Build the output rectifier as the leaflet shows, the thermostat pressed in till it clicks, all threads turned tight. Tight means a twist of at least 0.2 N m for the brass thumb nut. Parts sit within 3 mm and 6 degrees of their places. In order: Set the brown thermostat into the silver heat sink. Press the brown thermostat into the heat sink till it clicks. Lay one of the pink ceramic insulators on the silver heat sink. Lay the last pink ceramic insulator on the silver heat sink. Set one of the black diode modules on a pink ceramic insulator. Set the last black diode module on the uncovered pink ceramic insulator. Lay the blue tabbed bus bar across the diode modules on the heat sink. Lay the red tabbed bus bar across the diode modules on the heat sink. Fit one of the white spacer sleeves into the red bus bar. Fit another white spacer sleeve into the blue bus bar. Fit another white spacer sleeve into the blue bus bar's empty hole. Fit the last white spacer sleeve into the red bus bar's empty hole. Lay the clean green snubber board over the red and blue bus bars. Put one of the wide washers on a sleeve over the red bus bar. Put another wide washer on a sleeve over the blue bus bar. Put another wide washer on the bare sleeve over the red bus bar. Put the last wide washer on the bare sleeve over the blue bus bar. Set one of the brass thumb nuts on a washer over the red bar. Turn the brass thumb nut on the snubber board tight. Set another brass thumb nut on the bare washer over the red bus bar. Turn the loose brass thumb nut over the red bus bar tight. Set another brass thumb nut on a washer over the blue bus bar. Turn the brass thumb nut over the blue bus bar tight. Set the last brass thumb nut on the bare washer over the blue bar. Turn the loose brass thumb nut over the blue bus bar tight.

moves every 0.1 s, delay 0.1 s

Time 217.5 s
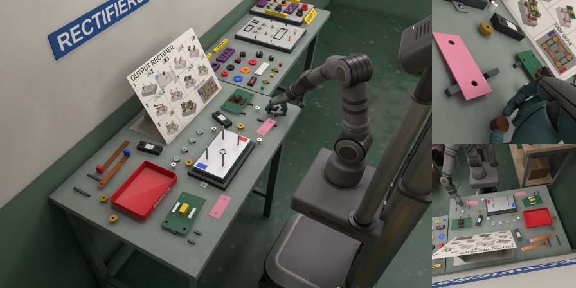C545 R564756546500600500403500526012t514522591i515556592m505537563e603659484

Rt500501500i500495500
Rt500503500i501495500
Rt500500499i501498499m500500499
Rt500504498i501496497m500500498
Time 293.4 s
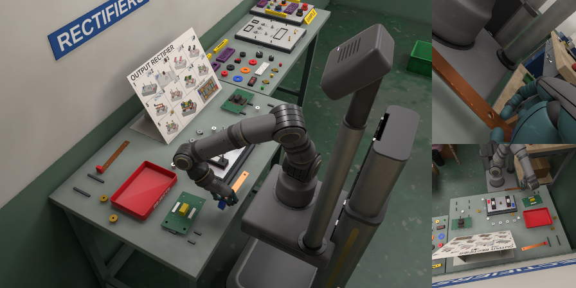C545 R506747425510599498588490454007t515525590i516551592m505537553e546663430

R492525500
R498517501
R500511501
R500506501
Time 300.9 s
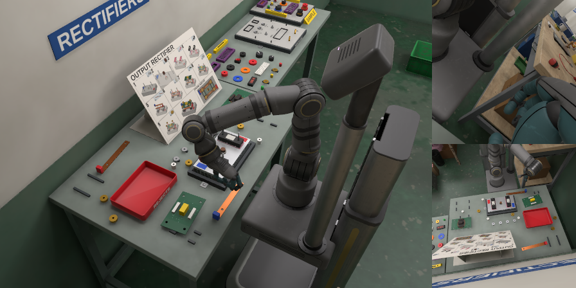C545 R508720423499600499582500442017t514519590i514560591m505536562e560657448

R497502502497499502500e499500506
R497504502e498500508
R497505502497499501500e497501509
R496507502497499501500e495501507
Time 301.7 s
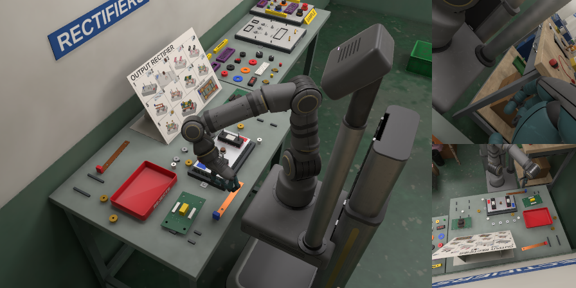C545 R506723424496600492583499444017t514519590i514560591m505536562e558657452

R496515501e490502501
R497516501499499499500e489502499
R497518502500499498500e489502497
R498518502501498498500e489502496
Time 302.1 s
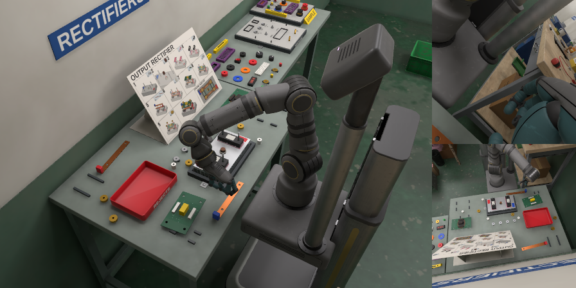C545 R504728424497600491583497445017t514519590i514560591m505536562e555658453

R498518502e490503494
R499517502503499499500e491502493
R499517503503499499500e492502492
R500516503504499499500e492502492
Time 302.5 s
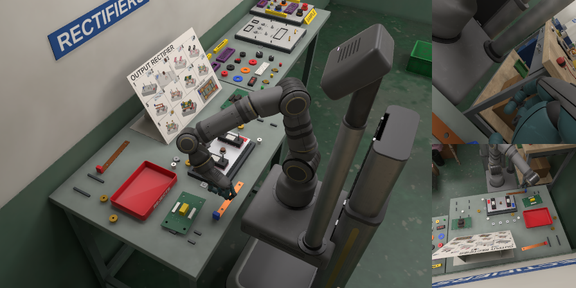C545 R504735424499600492584496446017t514519590i514560591m505536562e551659452

R500514503504498500500e494502491
R500512503504499500500e495501491
R499510503503499500500e496501492
R499508503503499500500e497501493
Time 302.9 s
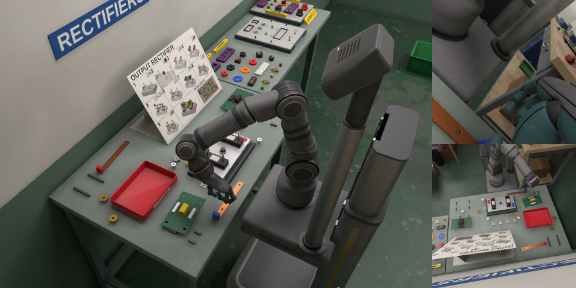C545 R504739425500600496585498447017t514519590i514560591m505536562e549659449

R500507502e498501494
R500504502502499501500
R500503502
hold
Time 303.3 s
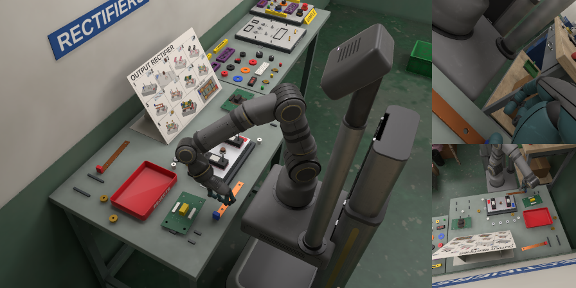C545 R504743426500600499586499448017t514519590i514560591m505536562e548659447

hold
hold
R500508500t500499500i499501500
R500517500500500499500
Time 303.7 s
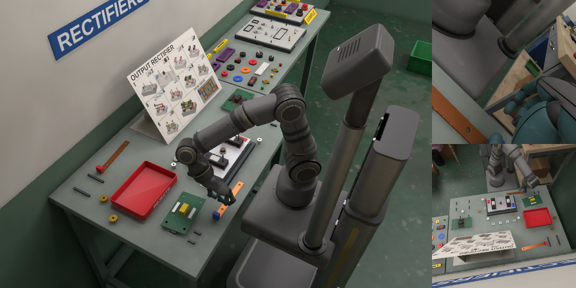C545 R503743426500600500586500449017t514519590i514560591m505536562e548659447

R500525500
R500527501t500499500
R500520501
hold
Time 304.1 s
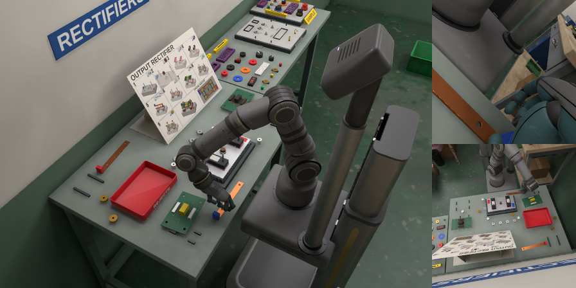C545 R503751426501600500586499449018t514518590i514561591m505536562e544661446

hold
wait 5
R499499501
hold
hold
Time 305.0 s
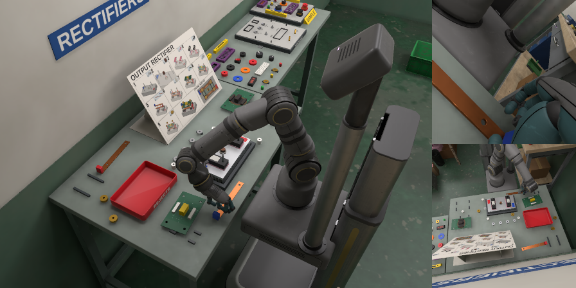C545 R503753426501600500586500449019t514517590i514561591m505536562e542662446

R500500501
hold
R500501501
R501507500500501500500
R501513500
R501515500500501501500
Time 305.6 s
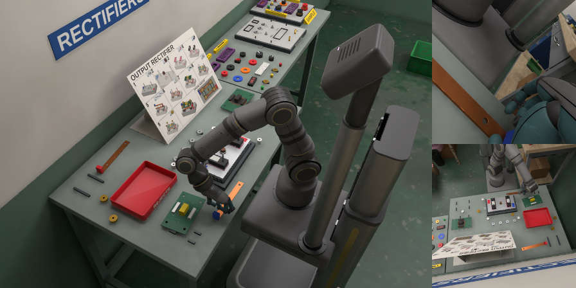C545 R503754426501600500586499448019t514517590i514561591m505536562e542662446

R501513501
R501508501
hold
hold
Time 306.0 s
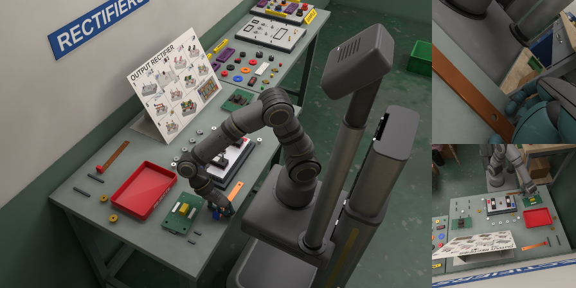C545 R503758426500600500585500448019t514517590i514561591m505536562e540663446

hold
Rt501505500i501496500
hold
Ri500496500
Ri500496501
Rt500502500i500496501
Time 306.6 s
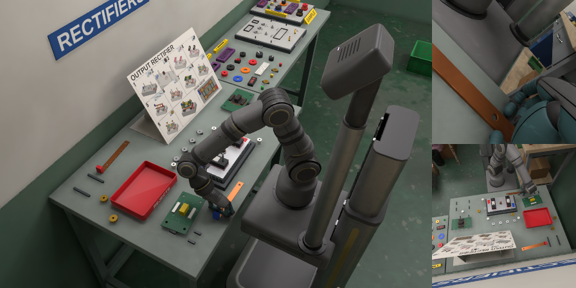C545 R504758426500600500585500448013t514521590i515557591m505536562e540663446

Ri501496501
Rt500503500i501495500
Rt500503500i500499500
Rt500499500
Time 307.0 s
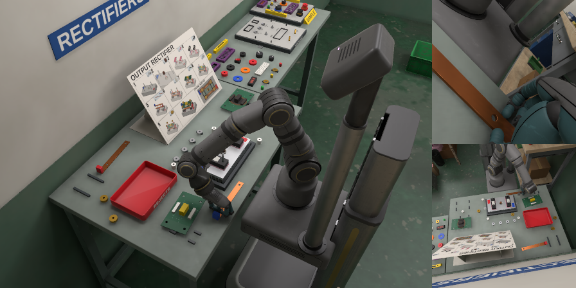C545 R504758426500600500585500448008t515524591i515553592m505536562e540663446

Rt500501499i500497499m500500499
Rt500502498m500500498
Rt500504499i500496499m500500497
Rm500500497
Ri501495498m500500497
Rt500504498m500500497
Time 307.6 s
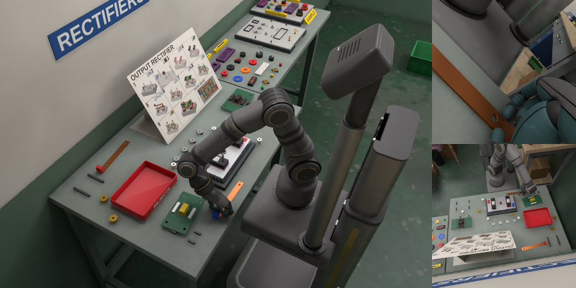C545 R503758426500600500585500448008t514524590i515552592m505536558e540663446

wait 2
R500496501t500505498i501494498m500500498
R500492501
R500484501t500506498i501493497m500500498
R500476501
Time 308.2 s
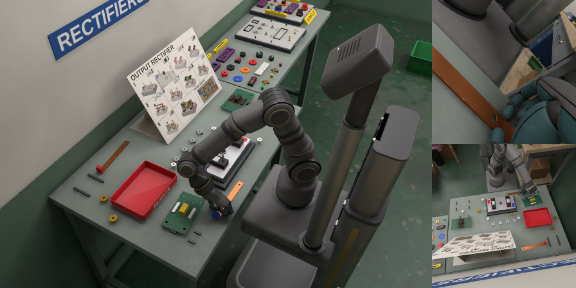C545 R503757426500600500585500448008t514524591i515552592m505536555e541662446

R499461505501500499500
R497448510502499498500t501507497m500501499
R494439520503499498500
R492439529504499498500
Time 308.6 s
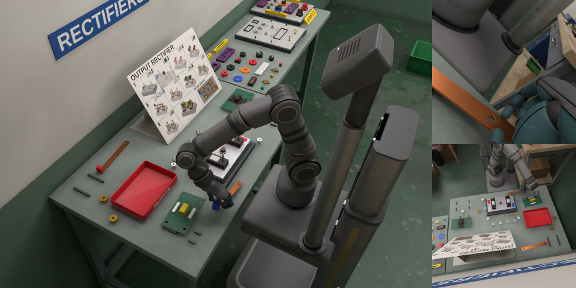C545 R503746427500600501585500448008t514524591i515552592m505536554e546660447

R489445540505500497500
R486453549506499497500
R483464557506499496500
R482474562507499496500
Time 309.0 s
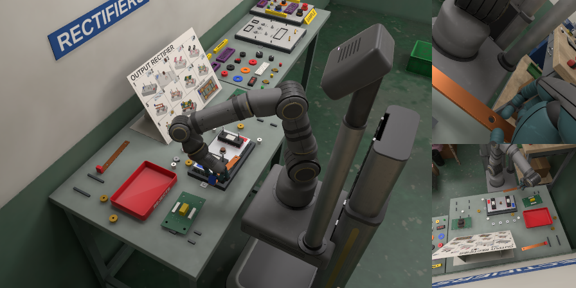C545 R500726439503600506586501449008t514524591i515552592m505537554e550659449

R481487565507499496500
R481498565508499496500e472512508
R484513556507499497500e472513507
R487523544506499498500
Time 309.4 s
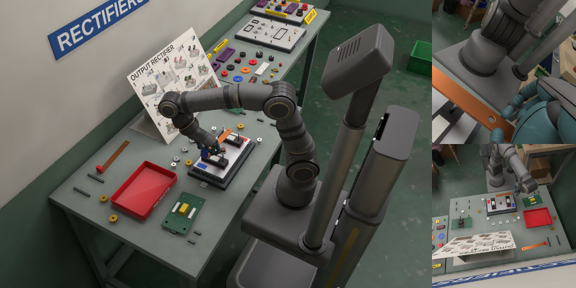C545 R494720461507599514586501450008t514524591i515552592m505537554e542662452

R493521526
R496512513
R499504504
hold
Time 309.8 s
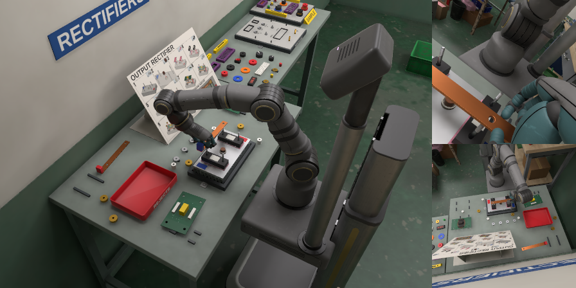C545 R491726472509598519587502450008t514524591i515552592m505537554e536665454

hold
hold
hold
R501501501
R502503501499500500500
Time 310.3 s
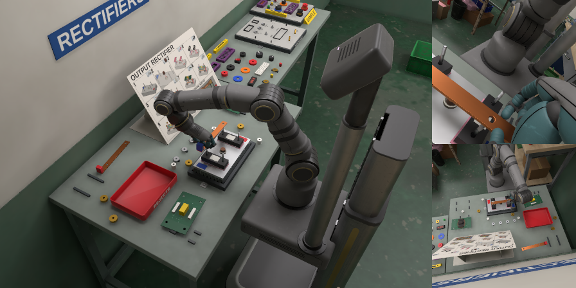C545 R491726472509598519587502450008t514524591i515552592m505537554e536665454

R502505501
R501505501
R500505501
R500505501
